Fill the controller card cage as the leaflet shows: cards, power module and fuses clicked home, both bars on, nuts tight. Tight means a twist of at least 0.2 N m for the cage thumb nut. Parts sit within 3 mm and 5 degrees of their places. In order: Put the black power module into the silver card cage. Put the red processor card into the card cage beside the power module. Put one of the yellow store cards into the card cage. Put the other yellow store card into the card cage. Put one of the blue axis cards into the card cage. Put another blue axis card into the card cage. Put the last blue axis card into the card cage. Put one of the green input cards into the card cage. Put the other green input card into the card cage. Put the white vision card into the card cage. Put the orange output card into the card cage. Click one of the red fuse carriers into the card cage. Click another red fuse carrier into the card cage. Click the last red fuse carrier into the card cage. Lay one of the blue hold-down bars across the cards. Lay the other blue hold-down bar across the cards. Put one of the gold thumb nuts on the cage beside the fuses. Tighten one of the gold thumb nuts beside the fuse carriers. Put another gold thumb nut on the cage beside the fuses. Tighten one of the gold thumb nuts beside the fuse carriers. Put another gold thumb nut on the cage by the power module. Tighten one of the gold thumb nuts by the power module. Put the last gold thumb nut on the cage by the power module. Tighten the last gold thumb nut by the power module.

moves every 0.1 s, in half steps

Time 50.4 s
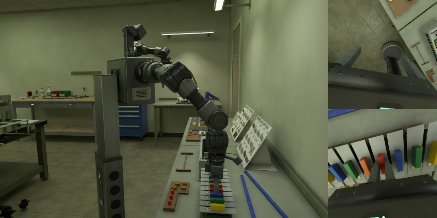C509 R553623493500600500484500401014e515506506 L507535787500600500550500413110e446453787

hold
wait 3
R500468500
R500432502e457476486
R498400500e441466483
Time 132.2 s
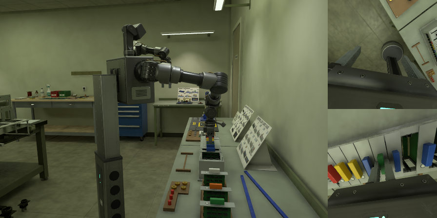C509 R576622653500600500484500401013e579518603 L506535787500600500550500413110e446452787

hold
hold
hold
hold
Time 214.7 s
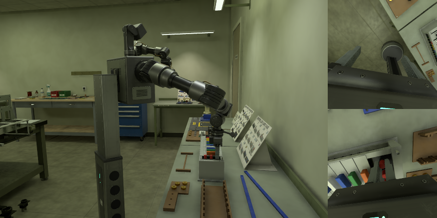C509 R575623594500600500485500401015e558530541 L507535787500600500550500413110e446452787

hold
R500498500500500500514
hold
hold
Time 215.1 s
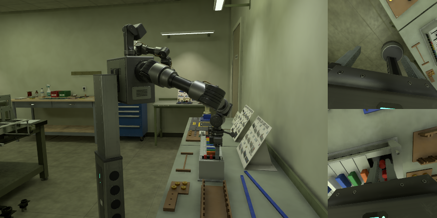C509 R575623594500600500485500401026e558530541 L507535787500600500550500413110e446452787

R500500500
hold
hold
R500474500
R502446496e505464488
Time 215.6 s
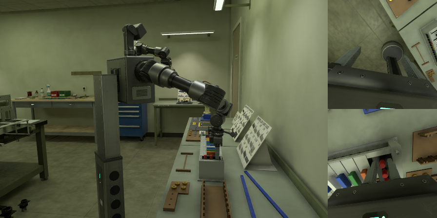C509 R575622594500600500485500401029e558530541 L507535787500600500550500413110e446452787

R513432473e501444474
R525438447
R536458422
R542480414
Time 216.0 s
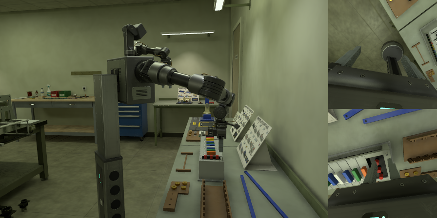C509 R580610585500600500485500401029e556519535 L507535787500600500550500413110e446452787

R536496420
R529498439
R516498467
R505498488
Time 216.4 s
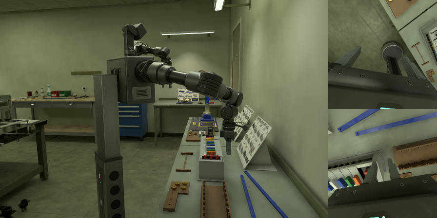C509 R586609572499600500485500401029e552516529 L507535786500600500550500413110e446452787

hold
hold
R500500500
B503500495
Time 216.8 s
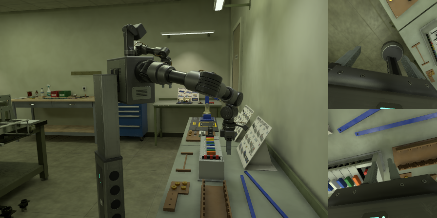C509 R586609572500600500485500401029e552516529 L507535787500600500550500413110e446452787

B510500481
B519499465
R506504498500502500500 L510502500 B523499458
R508506498 B520499465
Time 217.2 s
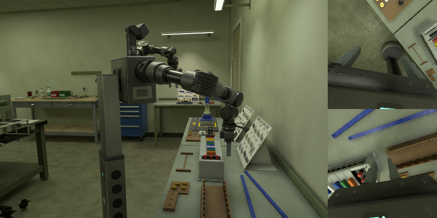C509 R584609562500600499475499403029e547516522 L525535783500600500541500409110e465452789

B512500482
R494496502 L490498500 B510500497
B520500507
L486498507 B534500513
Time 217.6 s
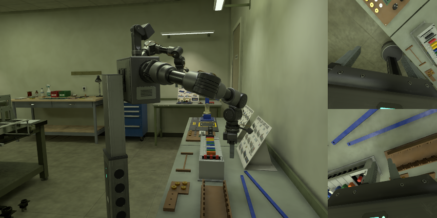C509 R587609560500600500472500404029e549516522 L534534782500600500539500408110e475452791

B544501518
B543501519
B535501514
B518500506
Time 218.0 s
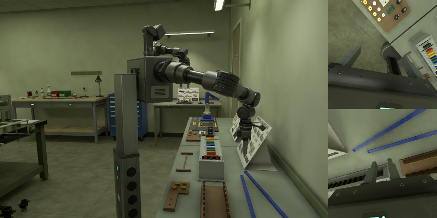C509 R610610576499600499477499403029e571516534 L547536795499600499544500410110e483452799

hold
hold
hold
hold
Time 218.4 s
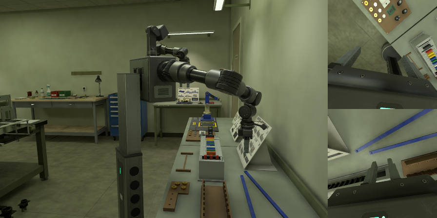C509 R609609576500600499477499403029e571514534 L544535795500600500544500410110e481451800

hold
hold
hold
hold
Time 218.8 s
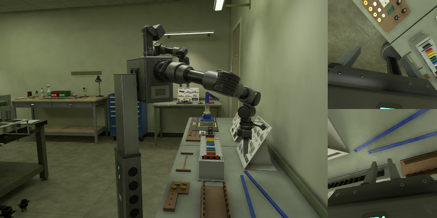C509 R610610576499600500477500403029e572516535 L546536795499600500544500410110e484452799

hold
hold
R495496486500512498500 B500500500
R511502481500524500500
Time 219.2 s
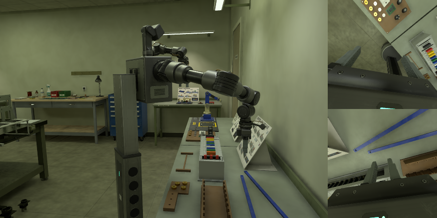C509 R608608575501600500475500403029e572516535 L543534794501600500544500410110e484452799

R523506475500534502500
R521504469500538502500
R512500461500540500500 L498500500
R508498458500542498500
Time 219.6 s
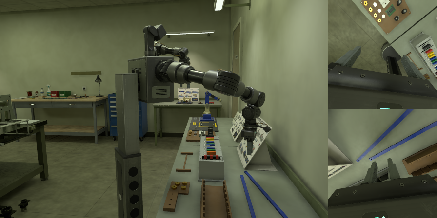C509 R613610569499600500452499412029e571515534 L546535795500600500544500410110e485452799

R508498460500542498500
R514502463500542500500
R518504465500542500500
R518504463500542500500
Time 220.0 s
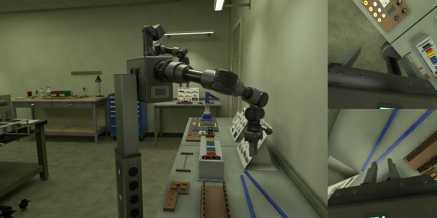C509 R615610561500600500428500430029e570514532 L545535795500600500544500410110e484452799

R514500463500542500500
R512498461500542500500
R512498461500542500500
R514500461500542500500
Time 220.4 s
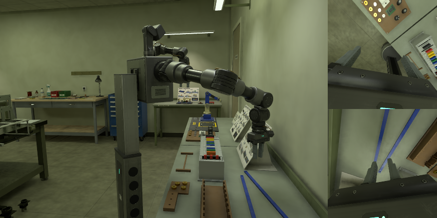C509 R618610554500600500411500454029e569513532 L545535795500600500544500410110e485452799

R516502461500542500500
R516506463500542500500
R514516461498542498500
R512532463498540498500
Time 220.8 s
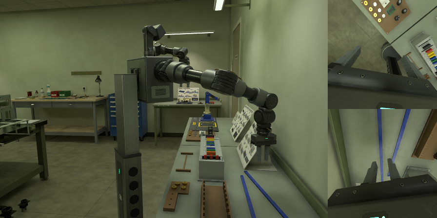C509 R621611546500600500402500481029e569514532 L545535795500600500544500410110e484452799

R511566471500532500500
R507600484500520500500
R504620494500510500500
R502620498
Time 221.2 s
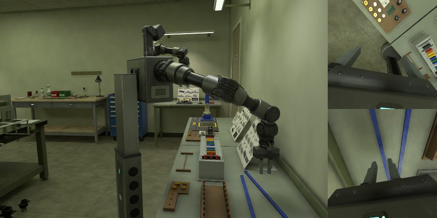C509 R623628542500600500400500498029e573524538 L545535795500600500544500410110e484452799

R500602500
R500578500
R498544500
R500516502
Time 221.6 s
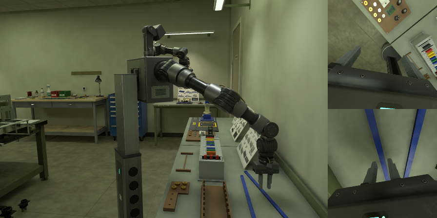C509 R623645542500600501400500498029e575536546 L545535795500600500544500410110e484452799

hold
hold
hold
R500512500
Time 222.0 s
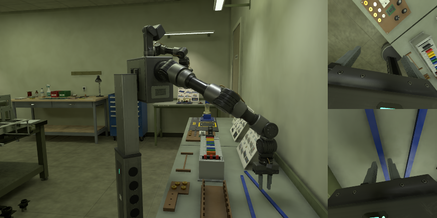C509 R623645542500600500400500498029e575536546 L545535795500600500544500410110e485452799

R500524500
R500530502
R500528502
R500518502
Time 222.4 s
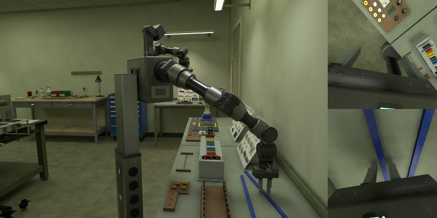C509 R623651542500600500400500498029e576540550 L545535795500600500544500410110e485452799

hold
hold
R500498498498500500471
hold
hold
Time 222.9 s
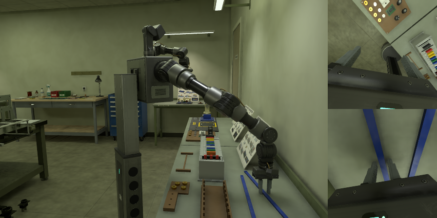C509 R623651542500600499400500498026e577541551 L545535795500600500544500410110e485452799

hold
hold
hold
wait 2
R500468500
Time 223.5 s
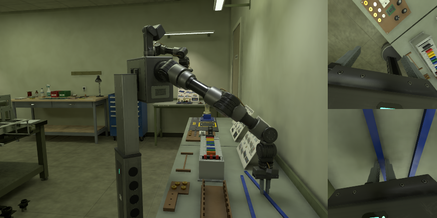C509 R623651542500600499400500498016e577541551 L545535795500600500544500410110e485452799

R500434500
R500400500e485418439
R496386502
R498376502502500500500
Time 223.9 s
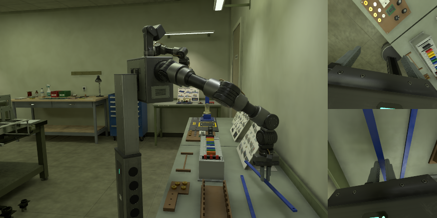C509 R623632542500600499400500498016e574528540 L545535795500600500544500410110e485452799

R496378506
R491394530
R483414561502502500500
R472448591502504500500
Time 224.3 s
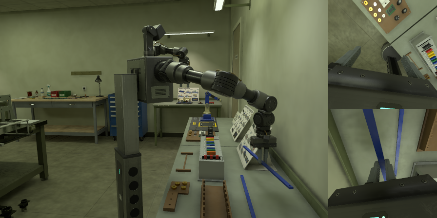C509 R621612550501600499400501499016e570516533 L545535795500600500544500410110e485452799

R465476606500506502500
R464496618500506502500
R466500620
R466500618502504500500
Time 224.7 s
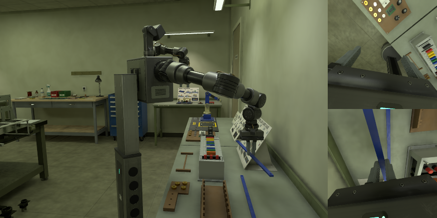C509 R614611573500600499400500502016e572517535 L545535795500600500544500410110e485452799

R464498616502506500500
R462498616502506500500e540522546
R462498618502504502500e549514556
R464498618500504502500e557506565
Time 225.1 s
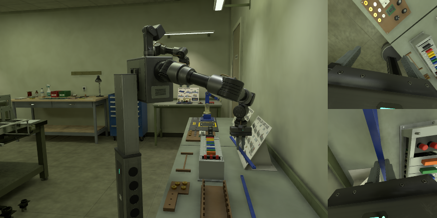C509 R606611595500600500400500507016e579522544 L545535795500600500544500410110e485452799

R464500616500504502500e562500577
R466500616500506500500e562496585
R466498616e563488593
R462498616502504500500e561482605
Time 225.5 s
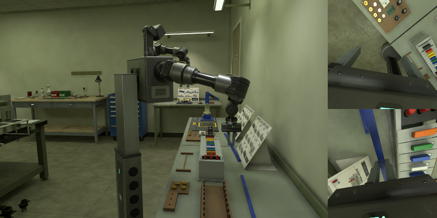C509 R599611619500600500401500511016e592522560 L545535795500600500544500410110e485452799

R462496614500504500500e560474615
R464496614500506500500e550480624
R465498610500506502500e540482624
R472504589e527488599
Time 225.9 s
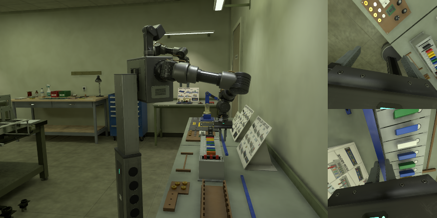C509 R592611641500600499401500515016e602518584 L545535795500600500544500410110e485452799

R479508563502502500500
R488512533
R493512514
R498514504500500500500
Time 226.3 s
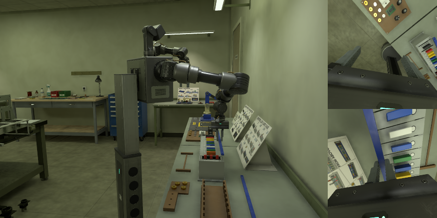C509 R590614647500600500401500516016e604519594 L545535795500600500544500410110e485452799

R500514502
R500510502
hold
hold
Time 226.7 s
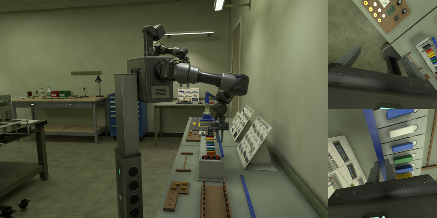C509 R590616648500600500401500516016e604520595 L545535795500600500544500410110e485452799

hold
hold
R500500500
R500504502
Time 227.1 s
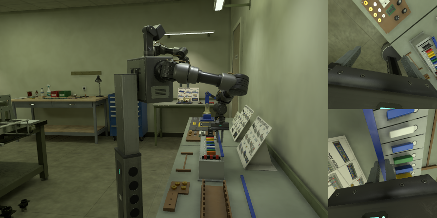C509 R590616648500600500401500516016e604520595 L545535795500600500544500410110e485452799

R500508502
R500510500
R500508500
R498508500
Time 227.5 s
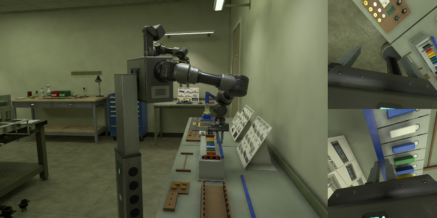C509 R590618648500600500401500516016e603522595 L545535795500600500544500410110e484452799

R498508500
R498510500
R500510500
R500510500
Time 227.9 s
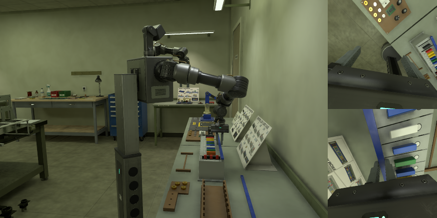C509 R590620648500600500401500516016e603523595 L545535795500600500544500410110e485452799

R500508500
R500508500
R500508500
R498510500
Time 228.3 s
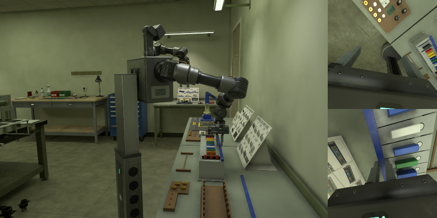C509 R590622648500600500401500516016e603524595 L545535795500600500544500410110e485452799

R498508500
hold
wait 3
R500500500500500500510
R500500500500500500507
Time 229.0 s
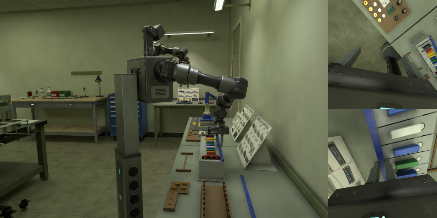C509 R590622648500600500401500516016e602525596 L545535795500600500544500410110e485452799

hold
hold
hold
hold
hold
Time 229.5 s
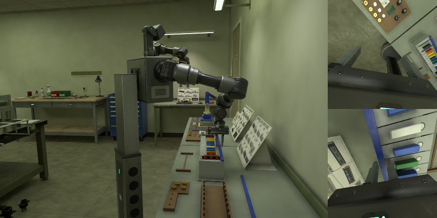C509 R590623648500600500401500516023e602525596 L545535795500600500544500410110e485452799

R500468498
R499438488500500500506
R502432456
R504450418e494454412
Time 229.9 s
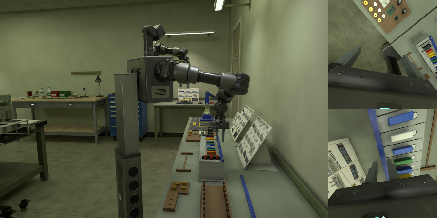C509 R590612643500600500401500516029e603519591 L545535796500600500544500410110e485452799

R507474392500502500500
R508490381
R508500379
R508502379
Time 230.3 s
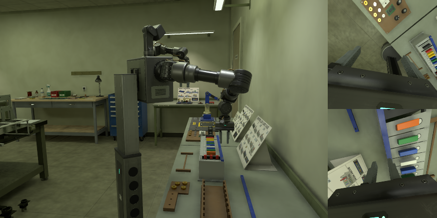C509 R592610619500600500401500516029e597514569 L545535795500600500544500410110e484452799

R508500379
R508500381
R508498379
R508500379
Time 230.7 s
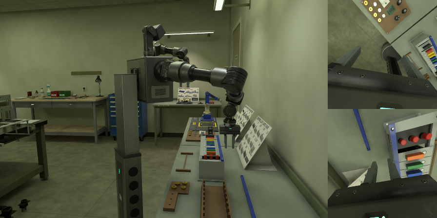C509 R594610596500600500401500516029e584511546 L545535795500600500544500410110e484452799

R508500379500502500500
R508500381
R508500379
R508500379
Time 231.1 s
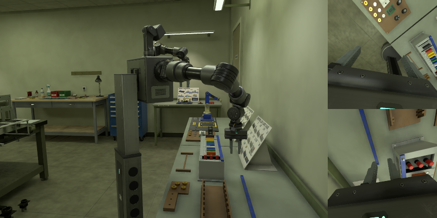C509 R595610572500600500401500517029e569507531 L545535795500600500544500410110e484452799

R508500379
R508498381
R508500379
R508504379
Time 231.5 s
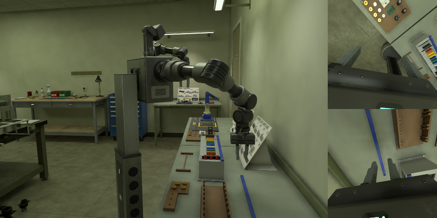C509 R597610548500600500401500517029e557504523 L545535795500600500544500410110e484452799

R508518385500502500500
R507538396
R506570424
R506598456
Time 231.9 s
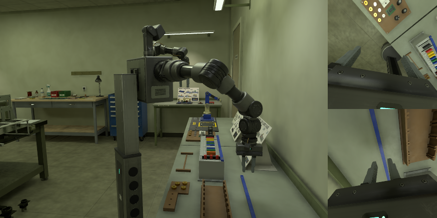C509 R598617530500600500402500518029e555504522 L545535795500600500544500410110e484452799

R503614480
R502614496e562558547
R498600502e552558546
R498576504e536552536
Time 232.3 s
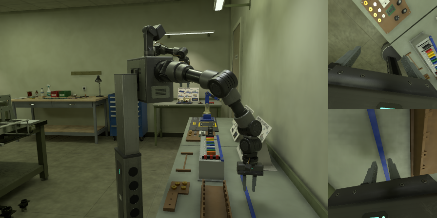C509 R599641528500600500402500518029e567515531 L545535795500600500544500410110e484452799

R496544502
hold
hold
hold
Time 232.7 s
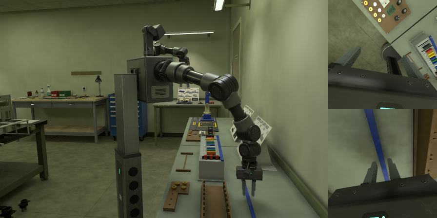C509 R598645528500600500402500518029e569519533 L545535795500600500544500410110e485452799

L500500500
hold
R500502500
R500512500
R502524500
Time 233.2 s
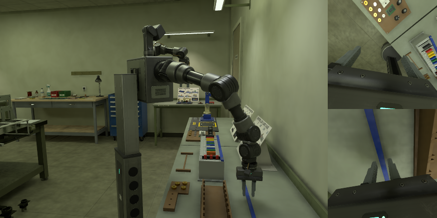C509 R598646528500600500402500518029e569520534 L545535795500600500544500410110e485452799

R502530500
R502528500
R500516500
R500506500
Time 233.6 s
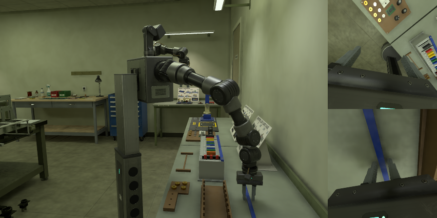C509 R599651528500600500402500518029e571525536 L545535795500600500544500410110e485452799

hold
R500500500500500500472
hold
hold
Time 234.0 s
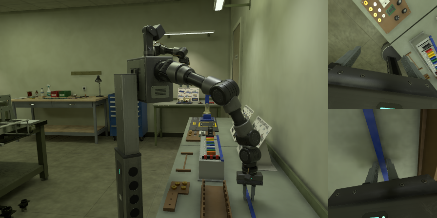C509 R599651528500600500402500518017e571525536 L545535795500600500544500410110e485452799

hold
hold
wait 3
R500468500
R500434500
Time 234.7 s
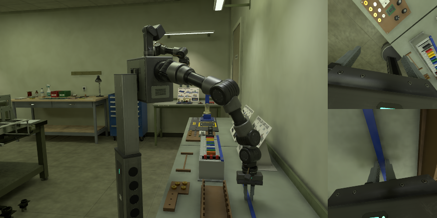C509 R599650528500600500402500518016e571523536 L545535795500600500544500410110e485452799

R500402500
R498388502
R498378502
R496380506
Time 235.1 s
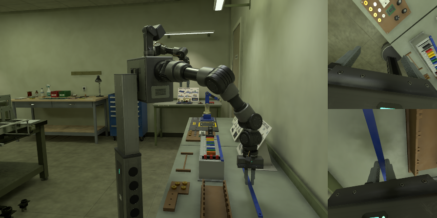C509 R599628528500600499402500518016e561509526 L545535795500600500544500410110e485452799

R491396526
R485414555
R476446585
R469476604
